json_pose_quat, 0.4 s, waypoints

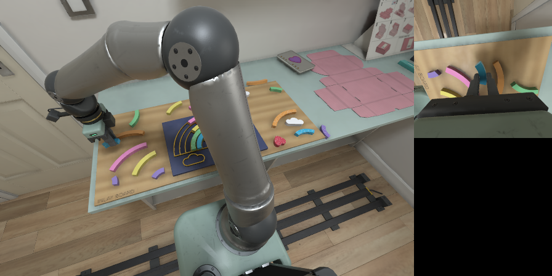R 405 348 859, 1 0 -100, 100 -1 1, 16. Base. Head -17 55. Camera 2 129 1333, 55 -17 -82, -30 -96 0
{"arm": {"position": [0.405, 0.348, 0.859], "rotation": [0.003, 0.710, 0.704, 0.001], "gripper": 0.016}, "base": [0.000, 0.000, 0.000], "head": [-0.300, 0.963]}

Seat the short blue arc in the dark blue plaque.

{"arm": {"position": [0.386, 0.192, 0.873], "rotation": [-0.002, 0.713, 0.701, 0.000], "gripper": 0.000}, "head": [-0.302, 0.963]}
